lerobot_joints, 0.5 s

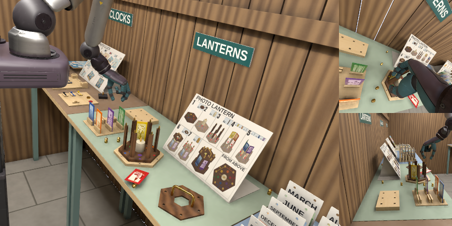R joints -19 52 20 129 59 -53 -14, 402 151 213, 7 -2 -100, 95 -30 7, 26, tips 15 26 125, 24 68 125, 6 68 125, -10 41 65, -22 39 60. Torso joints 977. Base. Camera -32 -948 646, 51 78 -37, 86 -48 16
{"j1.pos": -19.4, "j2.pos": 51.7, "j3.pos": 20.0, "j4.pos": 129.0, "j5.pos": 58.8, "j6.pos": -53.2, "j7.pos": -13.6, "grip.pos": 28, "thumb_x.pos": 15.1, "thumb_y.pos": 26.4, "thumb_z.pos": 124.7, "index_x.pos": 23.6, "index_y.pos": 67.8, "index_z.pos": 125.1, "middle_x.pos": 6.1, "middle_y.pos": 67.8, "middle_z.pos": 125.3, "ring_x.pos": -10.3, "ring_y.pos": 40.7, "ring_z.pos": 65.5, "little_x.pos": -21.6, "little_y.pos": 39.1, "little_z.pos": 59.7, "t1.pos": 976.8, "forward.pos": 0.0, "left.pos": 0.0, "turn_left.pos": 0.0}

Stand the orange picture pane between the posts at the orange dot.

{"j1.pos": -28.9, "j2.pos": 62.9, "j3.pos": 22.2, "j4.pos": 124.7, "j5.pos": 46.6, "j6.pos": -58.1, "j7.pos": -14.5, "grip.pos": 28, "thumb_x.pos": 15.3, "thumb_y.pos": 26.4, "thumb_z.pos": 124.8, "index_x.pos": 23.5, "index_y.pos": 68.0, "index_z.pos": 125.0, "middle_x.pos": 6.0, "middle_y.pos": 67.7, "middle_z.pos": 125.3, "ring_x.pos": -10.3, "ring_y.pos": 40.7, "ring_z.pos": 64.9, "little_x.pos": -21.3, "little_y.pos": 39.2, "little_z.pos": 59.6, "t1.pos": 975.8, "forward.pos": 0.0, "left.pos": -0.1, "turn_left.pos": 0.0}
